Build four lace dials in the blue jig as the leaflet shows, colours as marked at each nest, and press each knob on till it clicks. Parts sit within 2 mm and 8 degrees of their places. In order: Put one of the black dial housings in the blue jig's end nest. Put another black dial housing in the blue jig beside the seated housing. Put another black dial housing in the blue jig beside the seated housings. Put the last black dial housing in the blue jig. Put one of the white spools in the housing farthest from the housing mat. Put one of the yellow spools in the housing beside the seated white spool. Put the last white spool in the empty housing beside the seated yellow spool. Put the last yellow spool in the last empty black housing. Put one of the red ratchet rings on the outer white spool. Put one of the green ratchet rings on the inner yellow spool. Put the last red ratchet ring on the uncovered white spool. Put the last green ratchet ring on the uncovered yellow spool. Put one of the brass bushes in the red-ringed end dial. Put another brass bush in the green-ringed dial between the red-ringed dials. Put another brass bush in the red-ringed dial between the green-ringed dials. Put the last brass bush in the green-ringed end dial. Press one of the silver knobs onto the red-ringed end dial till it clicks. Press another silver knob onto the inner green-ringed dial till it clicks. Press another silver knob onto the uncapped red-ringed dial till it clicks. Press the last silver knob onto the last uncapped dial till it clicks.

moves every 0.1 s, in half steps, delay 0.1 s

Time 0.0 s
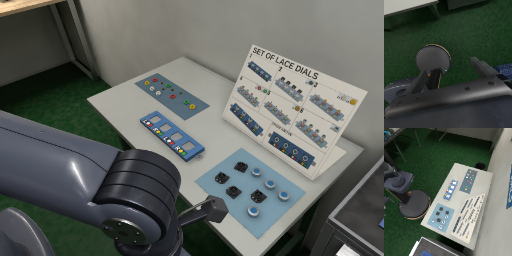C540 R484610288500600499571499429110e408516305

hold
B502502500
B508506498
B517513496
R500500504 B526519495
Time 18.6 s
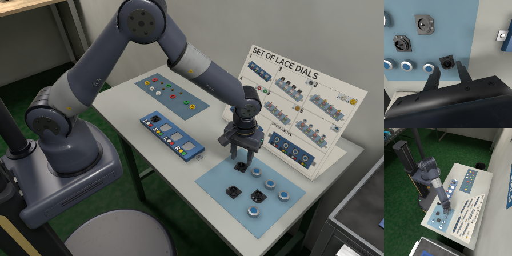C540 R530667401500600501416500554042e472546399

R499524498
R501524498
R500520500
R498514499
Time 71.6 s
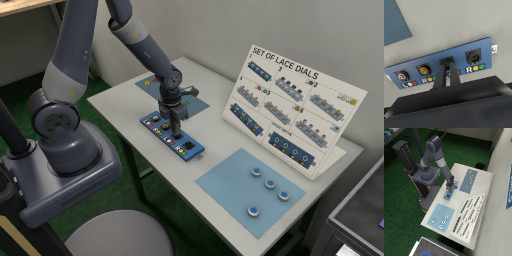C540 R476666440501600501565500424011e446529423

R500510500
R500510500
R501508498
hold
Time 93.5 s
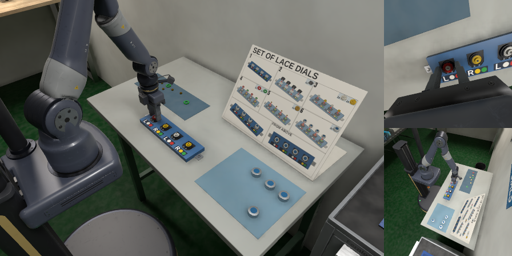C540 R454669467501600501565500424036e434531441

R500484500
R501468502
R517464515
R535468532
R553478548
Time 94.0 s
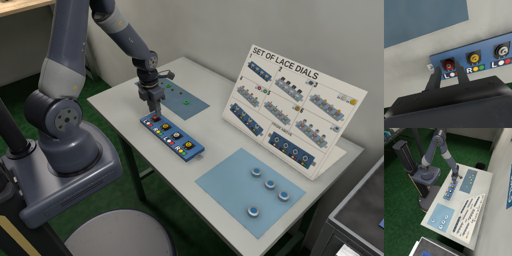C540 R455664469501600501565500424036e432529438

R563488559
R567496564
R565500564
R565504564
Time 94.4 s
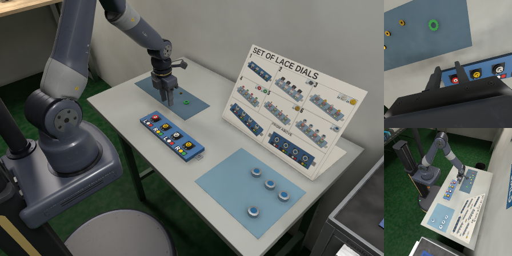C540 R468661481500600501565500424036e437533442

R563510559
R553520550
R540528536502500499500
R520526518
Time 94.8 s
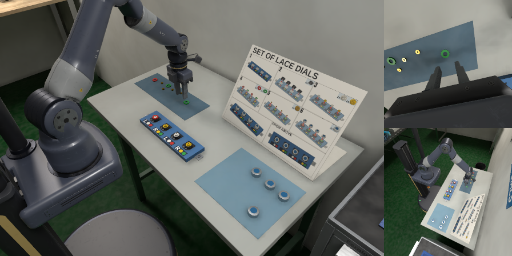C540 R482663494500600500565500424036e444543449

R509520507
R502510501
hold
hold
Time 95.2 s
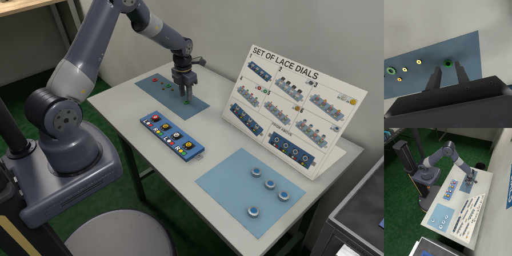C540 R485668497501600501565500424036e447547452

R499498498
hold
R499498498
hold
R499498498
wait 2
R499508498
R499520498
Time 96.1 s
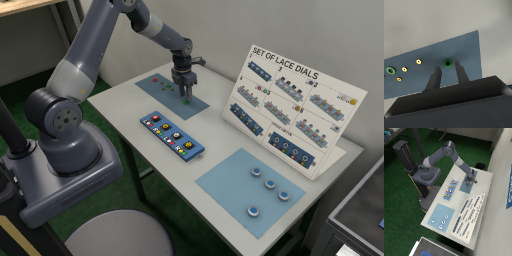C540 R485668497501600501565500424036e447547452

R499524498
R501522498
R500516500
R500508500
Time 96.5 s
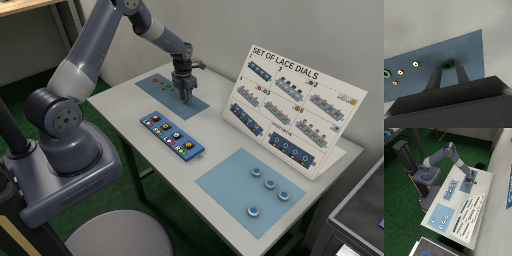C540 R485673497501600501565500424036e448550453

R499502498
hold
R499498498500500500485
hold
